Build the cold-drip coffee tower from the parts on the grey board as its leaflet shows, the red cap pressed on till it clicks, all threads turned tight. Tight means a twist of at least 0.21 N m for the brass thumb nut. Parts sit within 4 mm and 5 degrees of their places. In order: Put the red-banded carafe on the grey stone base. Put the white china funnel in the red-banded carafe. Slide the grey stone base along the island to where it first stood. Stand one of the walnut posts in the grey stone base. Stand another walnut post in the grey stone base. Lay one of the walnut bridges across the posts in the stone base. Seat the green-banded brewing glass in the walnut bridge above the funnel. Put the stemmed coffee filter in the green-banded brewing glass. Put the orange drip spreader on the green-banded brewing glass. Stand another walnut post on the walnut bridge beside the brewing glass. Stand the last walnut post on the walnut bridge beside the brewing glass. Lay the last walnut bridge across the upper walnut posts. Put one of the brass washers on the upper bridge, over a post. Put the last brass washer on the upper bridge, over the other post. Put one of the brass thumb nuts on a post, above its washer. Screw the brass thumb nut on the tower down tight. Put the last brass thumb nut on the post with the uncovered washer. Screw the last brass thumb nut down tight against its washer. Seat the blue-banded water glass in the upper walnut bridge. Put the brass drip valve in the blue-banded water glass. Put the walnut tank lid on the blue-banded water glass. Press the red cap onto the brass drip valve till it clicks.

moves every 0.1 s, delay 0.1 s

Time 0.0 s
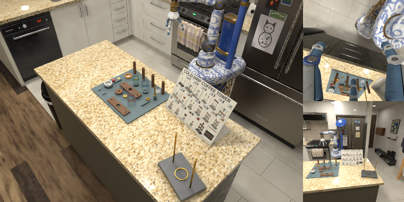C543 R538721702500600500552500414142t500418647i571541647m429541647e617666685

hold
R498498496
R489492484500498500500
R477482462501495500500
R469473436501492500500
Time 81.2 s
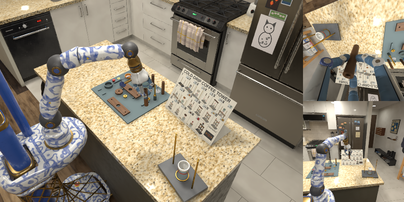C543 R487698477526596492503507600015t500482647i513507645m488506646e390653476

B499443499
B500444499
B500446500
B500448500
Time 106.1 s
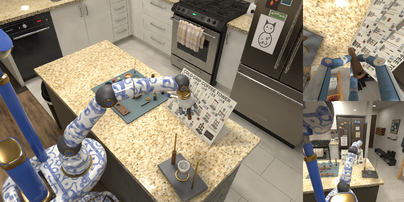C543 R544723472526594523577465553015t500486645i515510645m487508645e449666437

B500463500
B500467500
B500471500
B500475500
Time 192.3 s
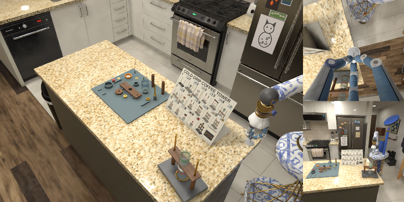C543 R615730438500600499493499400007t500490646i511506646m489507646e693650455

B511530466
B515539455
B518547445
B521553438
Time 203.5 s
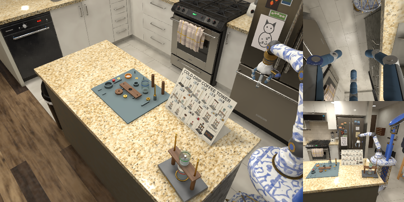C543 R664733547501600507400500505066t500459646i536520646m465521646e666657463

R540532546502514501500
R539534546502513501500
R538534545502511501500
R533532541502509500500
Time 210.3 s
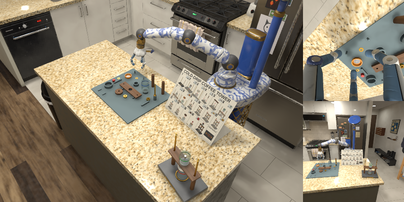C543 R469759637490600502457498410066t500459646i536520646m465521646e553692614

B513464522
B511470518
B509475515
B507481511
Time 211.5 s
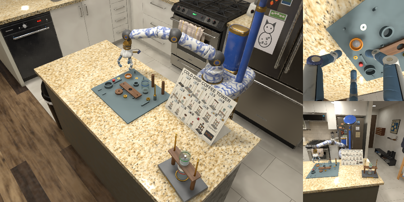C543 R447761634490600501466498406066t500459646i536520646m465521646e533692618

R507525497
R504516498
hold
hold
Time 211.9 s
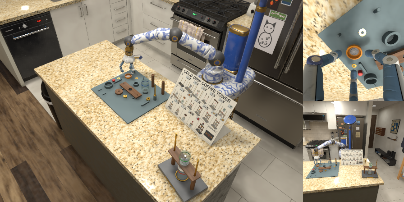C543 R450771632490600501465498406066t500459646i536520646m465521646e534691617

hold
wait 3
R499507500500501500500
R498514499
R498518499
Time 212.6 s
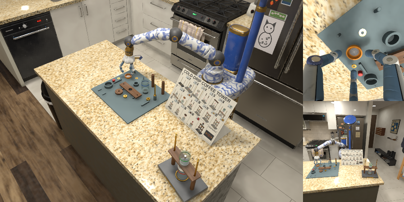C543 R450772632490599502464498407066t500459646i536520646m465521646e534691617

R498518500500500501500
R500517500
R500514500t500503500i498499500m502499500
R500508500t500505500i496498500m504497500
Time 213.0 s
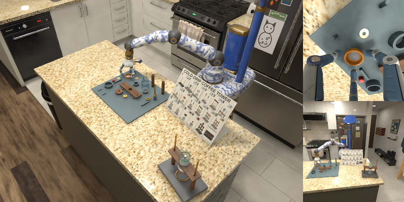C543 R449780632490599502464498407066t500459646i536520646m465521646e532694617

R500503500
Rt500505500i496498500m504497500
Rt500505500i496498500m504498500
Rt500505500i496498500m504498500
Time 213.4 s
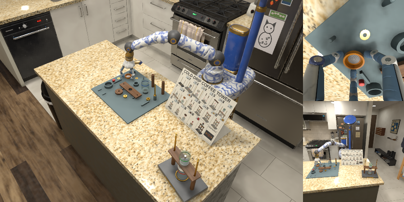C543 R449782632489599502464498407057t500464647i532519646m468518646e532695617

Rt500505500i496498500m504498500
Rt500501500i499500500m500499500
Rt500503499i495497499m504497499
R500498500t500507498i491494497m509495497
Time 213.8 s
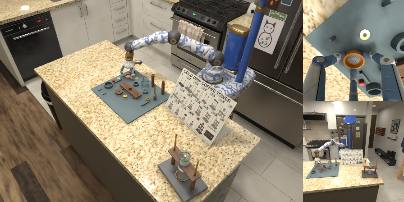C543 R449782632489599502464498407052t500468647i530518647m470517647e532695617

R500492500t500509497i489493496m512494496
R502483498
R509477492500498500500
R517474484501495500500
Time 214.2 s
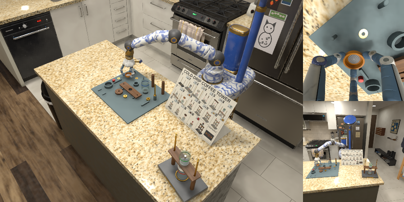C543 R450777632489599502464498407049t500469646i529517646m472517646e533693617

R527468473501492499500m510494497
R536464465500489498500
R541462460500487498500
R543463458501485498500
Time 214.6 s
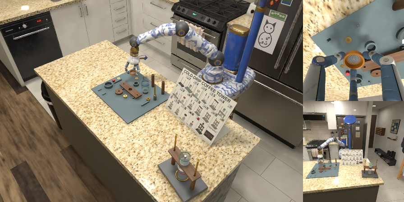C543 R462764620490599501477498403049t500469646i529517646m471516646e542678612

R544465456501484498500
R545466456500484498500
R546467456500483497500
R546469456500482497500
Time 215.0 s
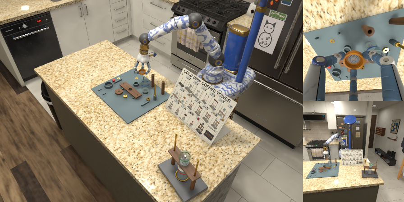C543 R480750602490600500499500400049t500469646i529517646m471516646e560662606

R546470455500482498500
R546472455500482498500
R547473455500481498500
R547474454500480498500
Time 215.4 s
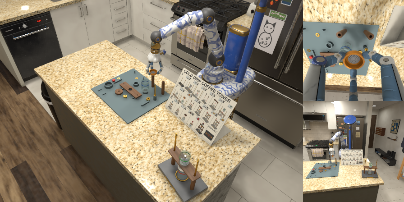C543 R499738583492600498525500403049t500469646i529517646m471516646e577653603

R548476453500480498500
R548477453500481498500
R548479453500481498500
R548480453500481498500
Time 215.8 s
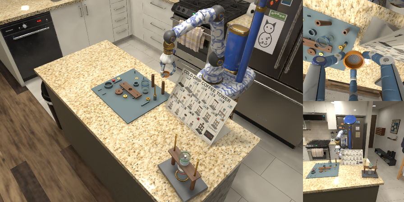C543 R516729566494600497548500412049t500469646i529517646m471516646e591649602

R548482452499481498500
R549483452499482498500
R549483451499482498500
R550483451499483499500
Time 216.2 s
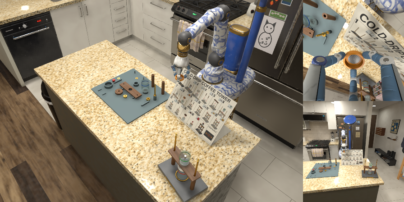C543 R539721544496600496571500430049t500469646i529517646m471516646e599648602

R550484451499484499500m511495497
R550484451499484499500
R549483451499485498500
R548481452499487499500
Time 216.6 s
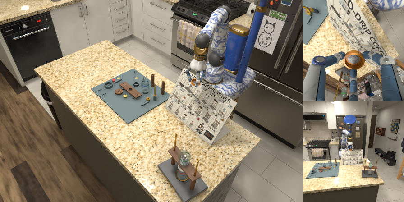C543 R559714523497600494586499448049t500469646i529517646m472517646e600648599

R544480457499489499500
R539480462498492499500
R529483472498495499500
R519488481
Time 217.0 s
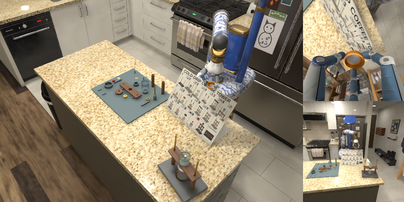C543 R576705506499600493592499461049t500469646i529517646m472517646e595650590

R509493491
R503497497
R500499500
hold
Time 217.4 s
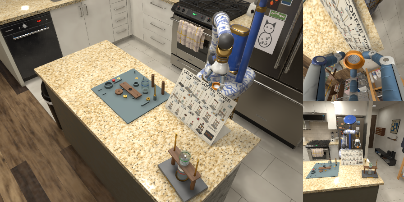C543 R580703502499600493592498462049t500469646i529517646m472517646e594651586

hold
B499502500
B498505500
B496509500
B495513500
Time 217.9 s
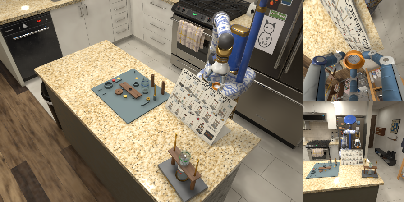C543 R581703502499600492592498462049t500469646i529517646m472517646e595651586

B493517500
B491521500
B489525500
B488528500
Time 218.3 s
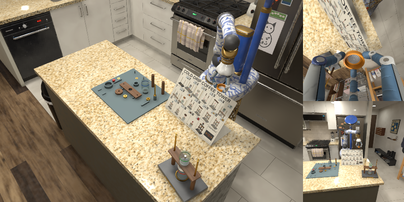C543 R587703498499600492592498462049t500469646i529517646m472517646e602651583

B487531500
B486534500
B485536500
B484538500
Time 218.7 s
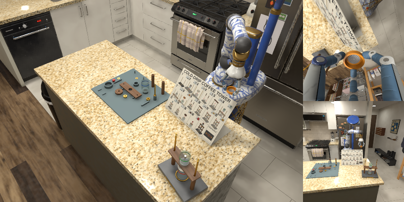C543 R598703493499600492592498462049t500469646i529517646m472517646e614651576

B484540500
B483542500
B482543500
B482543500
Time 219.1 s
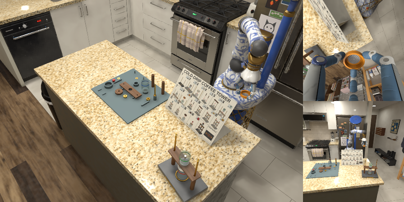C543 R616703484499600492592498462049t500469646i529517646m472517646e630651568

B482543500
B482543500
B482543500
B483542500
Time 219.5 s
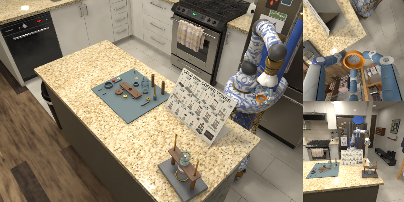C543 R633703475499600492592498462049t500469646i529517646m472517646e647651560

B483541499
B484539499
B485537500
B486534500
